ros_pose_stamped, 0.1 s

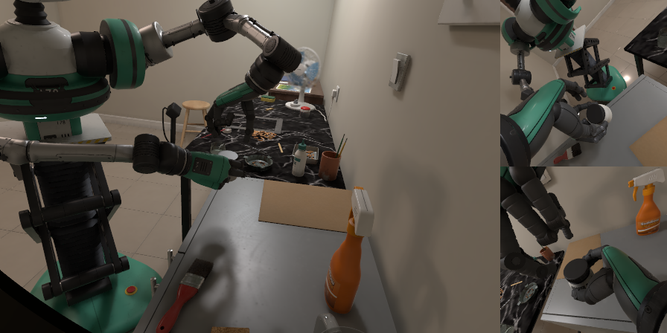R 450 327 141, -50 71 -49, 82 57 -1, 49, tips 15 12 125, 24 76 125, 7 77 125, -10 43 56, -22 42 51. L 449 335 228, 1 -1 -100, 82 57 0, 63, tips 15 -8 124, 24 -86 126, 6 -86 125, -10 -40 67, -21 -39 60. Camera 1023 -50 479, -71 56 -44, 59 81 8
right_pose: {position: {x: 0.4499, y: 0.3270, z: 0.1406}, orientation: {x: -0.402, y: -0.763, z: -0.230, w: 0.451}}
right_gripper: {position: 0.0488}
right_thumb: {thumb_x: 0.0154, thumb_y: 0.0124, thumb_z: 0.1245}
right_index: {index_x: 0.0240, index_y: 0.0758, index_z: 0.1252}
right_middle: {middle_x: 0.0065, middle_y: 0.0766, middle_z: 0.1249}
right_ring: {ring_x: -0.0099, ring_y: 0.0434, ring_z: 0.0561}
right_little: {little_x: -0.0218, little_y: 0.0418, little_z: 0.0513}
left_pose: {position: {x: 0.4489, y: 0.3351, z: 0.2280}, orientation: {x: 0.462, y: 0.887, z: -0.004, w: 0.006}}
left_gripper: {position: 0.0628}
left_thumb: {thumb_x: 0.0151, thumb_y: -0.0078, thumb_z: 0.1245}
left_index: {index_x: 0.0236, index_y: -0.0856, index_z: 0.1256}
left_middle: {middle_x: 0.0058, middle_y: -0.0856, middle_z: 0.1253}
left_ring: {ring_x: -0.0097, ring_y: -0.0402, ring_z: 0.0666}
left_little: {little_x: -0.0212, little_y: -0.0392, little_z: 0.0597}

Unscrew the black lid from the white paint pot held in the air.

right_pose: {position: {x: 0.4502, y: 0.3271, z: 0.1402}, orientation: {x: -0.402, y: -0.763, z: -0.230, w: 0.451}}
right_gripper: {position: 0.0338}
right_thumb: {thumb_x: 0.0183, thumb_y: 0.0493, thumb_z: 0.1154}
right_index: {index_x: 0.0218, index_y: 0.0583, index_z: 0.1213}
right_middle: {middle_x: 0.0060, middle_y: 0.0571, middle_z: 0.1189}
right_ring: {ring_x: -0.0100, ring_y: 0.0436, ring_z: 0.0561}
right_little: {little_x: -0.0213, little_y: 0.0416, little_z: 0.0514}
left_pose: {position: {x: 0.4490, y: 0.3352, z: 0.2278}, orientation: {x: 0.461, y: 0.888, z: -0.003, w: 0.006}}
left_gripper: {position: 0.0633}
left_thumb: {thumb_x: 0.0152, thumb_y: -0.0075, thumb_z: 0.1245}
left_index: {index_x: 0.0237, index_y: -0.0855, index_z: 0.1256}
left_middle: {middle_x: 0.0058, middle_y: -0.0857, middle_z: 0.1253}
left_ring: {ring_x: -0.0098, ring_y: -0.0406, ring_z: 0.0664}
left_little: {little_x: -0.0210, little_y: -0.0395, little_z: 0.0596}
